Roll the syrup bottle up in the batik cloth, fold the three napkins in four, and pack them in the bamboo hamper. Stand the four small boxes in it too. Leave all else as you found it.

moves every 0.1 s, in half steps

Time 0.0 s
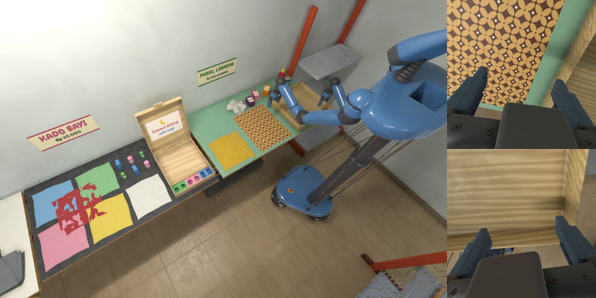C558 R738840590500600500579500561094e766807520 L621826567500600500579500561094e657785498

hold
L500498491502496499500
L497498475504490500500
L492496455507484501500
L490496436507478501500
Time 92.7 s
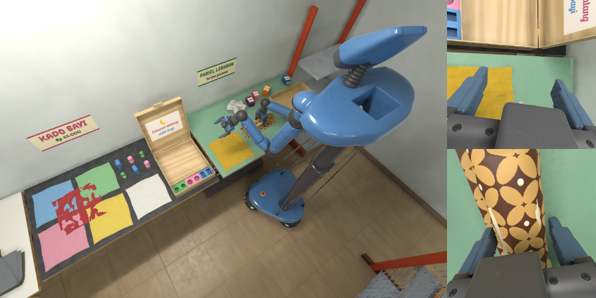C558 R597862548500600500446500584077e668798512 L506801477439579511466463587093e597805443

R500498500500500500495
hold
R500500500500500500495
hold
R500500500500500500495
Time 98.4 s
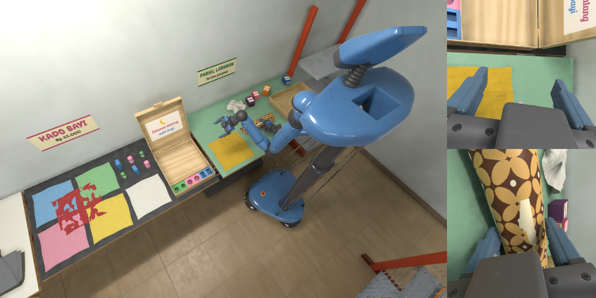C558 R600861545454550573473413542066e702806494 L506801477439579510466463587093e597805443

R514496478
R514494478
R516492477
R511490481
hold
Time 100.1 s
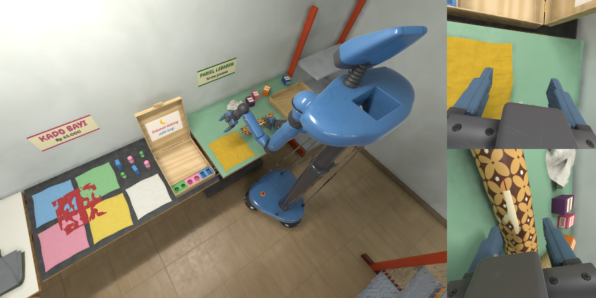C558 R604848538460565564465424555060e707806494 L515807492449585508461468586080e595804449

R503462525474500483500 L544526574499498483496
R504462538475500485500 L546526574499498483500
R506466546475500485500 L546526574499500483496
R505470553474500483500 L546528574499500483500
R505474557474500483500 L546528574499498483496
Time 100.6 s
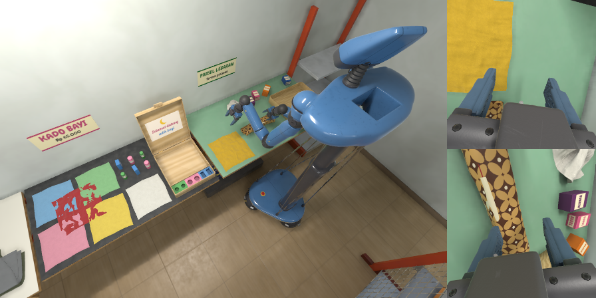C558 R605838549472585544454448572060e695806497 L529815514464593505455478586071e593802458

R506480559477500484500 L546526574499498483500
R506486559477500484497 L543526573499498485496
R506490559480500485500 L545526572499498485500
R507492561481502487500 L546526574499498483496
R507494563481502489495 L546524574499498483500
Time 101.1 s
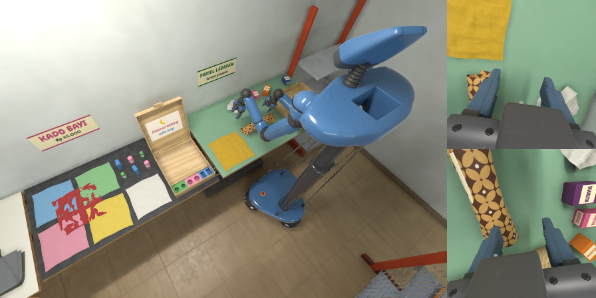C558 R607834563483595526449469580059e680803509 L540822532477597503450486586059e591797470

R505494568481500489496 L546524574499498483496
R505494573481500487500 L546524574500498482500
R507494576482500486500 L543524573501500484496
R506496574483500488500 L541524569499500485500
R506498570485500492497 L541522563499498485500
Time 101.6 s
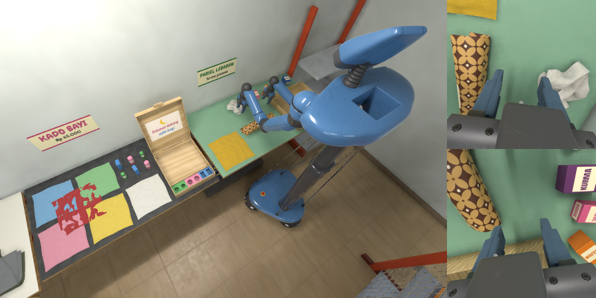C558 R609833585496600507447492584053e667793527 L554830554494600500447496585051e589790483

R504498556488500493500 L531516547499498489500
R503496539493500494500 L522510534501500493500
R502496519 L510504517
hold
hold
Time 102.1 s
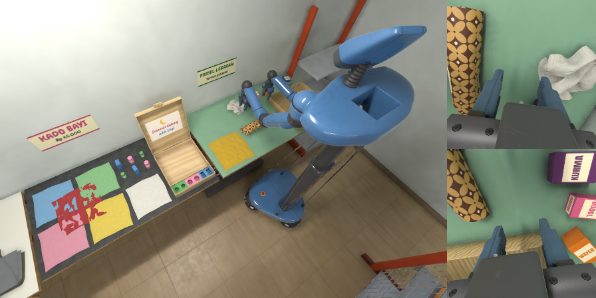C558 R610833595500600500446500584050e663787536 L559833563500600500447500584051e589786489

L501498497500500500500
hold
B500502500
B498506500
B496513500
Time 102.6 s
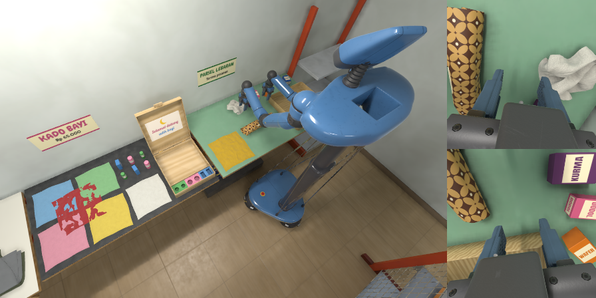C558 R609833594500600501446499584050e662787535 L558833562500600500447500584051e588786488

B494520500
B492526500
L495498494 B490532500
B489537500
B488542499
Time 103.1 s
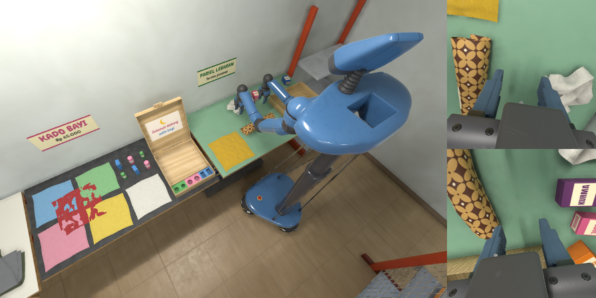C558 R599832581500600501446499584050e652787523 L548833549500600500447500584051e578786476

B487545499
B486549500
B485551500
B484553500
B484553500
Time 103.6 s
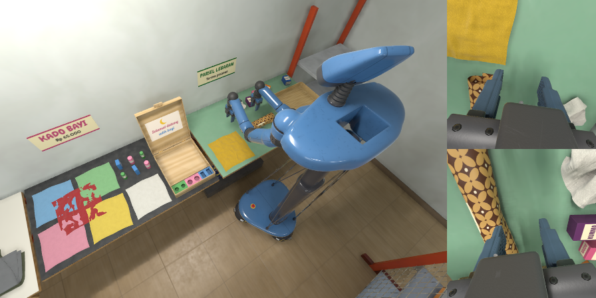C558 R580832560500600501447499584050e634787502 L529833528500600500447500585051e559786455

B484554500
B484552499
B485550499
B486548500
B487545500
